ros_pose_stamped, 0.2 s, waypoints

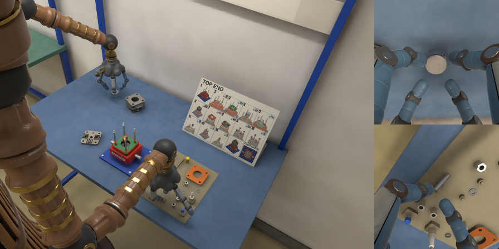R 477 -218 54, 0 1 -100, 97 26 0, 20, tips 0 -20 179, 146 0 157, 0 20 179, -146 0 158. L 651 514 66, 0 0 -100, -89 46 0, 54, tips 0 39 178, 34 0 177, 0 -34 177, -34 0 177. Base. Camera 72 -745 1108, 49 52 -69, 78 -62 9
right_pose: {position: {x: 0.4768, y: -0.2181, z: 0.0544}, orientation: {x: -0.608, y: -0.794, z: -0.004, w: 0.001}}
right_gripper: {position: 0.0199}
right_thumb: {thumb_x: 0.0000, thumb_y: -0.0198, thumb_z: 0.1788}
right_index: {index_x: 0.1458, index_y: 0.0000, index_z: 0.1575}
right_middle: {middle_x: -0.0002, middle_y: 0.0197, middle_z: 0.1788}
right_ring: {ring_x: -0.1458, ring_y: -0.0001, ring_z: 0.1576}
left_pose: {position: {x: 0.6507, y: 0.5136, z: 0.0660}, orientation: {x: 0.520, y: -0.854, z: 0.000, w: 0.002}}
left_gripper: {position: 0.0541}
left_thumb: {thumb_x: 0.0000, thumb_y: 0.0395, thumb_z: 0.1777}
left_index: {index_x: 0.0341, index_y: 0.0000, index_z: 0.1769}
left_middle: {middle_x: 0.0000, middle_y: -0.0343, middle_z: 0.1767}
left_ring: {ring_x: -0.0338, ring_y: 0.0000, ring_z: 0.1769}
base: {forward: 0.0000, left: 0.0000, turn_left: 0.000}

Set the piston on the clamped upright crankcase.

right_pose: {position: {x: 0.4771, y: -0.2179, z: 0.0543}, orientation: {x: -0.603, y: -0.797, z: -0.004, w: 0.000}}
right_gripper: {position: 0.0203}
right_thumb: {thumb_x: 0.0000, thumb_y: -0.0195, thumb_z: 0.1786}
right_index: {index_x: 0.1458, index_y: 0.0004, index_z: 0.1576}
right_middle: {middle_x: -0.0002, middle_y: 0.0199, middle_z: 0.1787}
right_ring: {ring_x: -0.1461, ring_y: -0.0001, ring_z: 0.1570}
left_pose: {position: {x: 0.6520, y: 0.5116, z: 0.0662}, orientation: {x: 0.520, y: -0.854, z: 0.000, w: 0.002}}
left_gripper: {position: 0.0618}
left_thumb: {thumb_x: 0.0000, thumb_y: 0.0416, thumb_z: 0.1788}
left_index: {index_x: 0.0406, index_y: 0.0000, index_z: 0.1788}
left_middle: {middle_x: 0.0000, middle_y: -0.0402, middle_z: 0.1786}
left_ring: {ring_x: -0.0404, ring_y: 0.0000, ring_z: 0.1788}
